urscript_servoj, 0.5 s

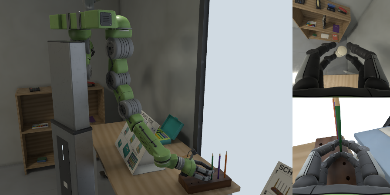R joints 92 -6 29 37 101 -58 -6, 250 -670 834, 73 -57 -37, -62 -79 0, 2, tips 18 -10 146, 18 7 147, -18 5 146, -18 -6 146. L joints 54 -1 72 83 128 136 -121, 379 620 1322, 42 61 -67, 90 -35 25, 25, tips 18 21 147, 18 -20 147, -18 -20 147, -18 20 147. Torso joints 833. Base. Camera -743 -1280 1489, 66 71 -24, 73 -68 0
servoj([1.6142, -0.1026, 0.5118, 0.6425, 1.7623, -1.0043, -0.0961]) # right
rq_move(252) # right
set_thumb([0.018, -0.010, 0.146]) # right
set_index([0.018, 0.007, 0.147]) # right
set_middle([-0.018, 0.005, 0.146]) # right
set_ring([-0.018, -0.006, 0.146]) # right
servoj([0.9505, -0.0140, 1.2596, 1.4542, 2.2352, 2.3764, -2.1177]) # left
rq_move(204) # left
set_thumb([0.018, 0.021, 0.147]) # left
set_index([0.018, -0.020, 0.147]) # left
set_middle([-0.018, -0.020, 0.147]) # left
set_ring([-0.018, 0.020, 0.147]) # left
set_torso([0.833])
set_base([0.000, 0.000, 0.0000])

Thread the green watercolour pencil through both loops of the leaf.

servoj([1.5529, -0.4087, 0.8424, 0.8620, 1.5159, -1.0988, 0.2536]) # right
rq_move(255) # right
set_thumb([0.018, 0.001, 0.142]) # right
set_index([0.018, -0.009, 0.139]) # right
set_middle([-0.018, -0.008, 0.140]) # right
set_ring([-0.018, 0.006, 0.140]) # right
servoj([0.9498, -0.0143, 1.2600, 1.4543, 2.2344, 2.3766, -2.1177]) # left
set_index([0.018, -0.021, 0.147]) # left
set_middle([-0.018, -0.021, 0.147]) # left
set_ring([-0.018, 0.021, 0.147]) # left
set_base([0.000, 0.000, -0.0002])
